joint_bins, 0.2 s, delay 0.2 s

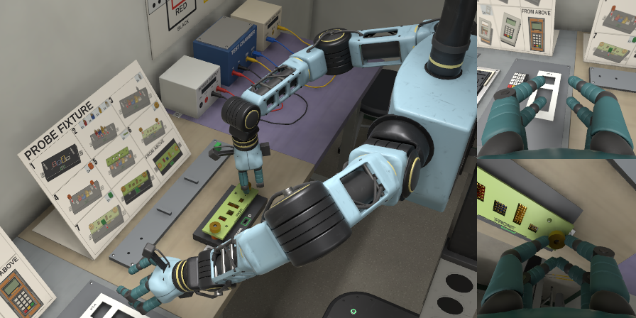R joints 74 -3 -92 71 80 -90 133, 411 76 63, -11 -7 -99, 53 -85 0, 19, tips 18 -17 130, 19 18 131, -19 5 127, -19 -5 127. L joints -10 115 -41 119 150 30 53, 459 491 111, 80 15 -58, 18 -98 0, 32, tips 19 24 131, 19 -24 131, -19 -24 131, -19 24 131. Torso joints 710. Base. Camera -65 999 1080, 36 -65 -67, -87 -49 0

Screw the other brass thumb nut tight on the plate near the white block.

127 129 129 128 127 128 133 9 128 128 128 128 128 128 128 128 128 128 128 128 128 128 128 128 128 128 128 74 128 128 128 128 128 128 128 128 128 128 128 128 128 128 128 128
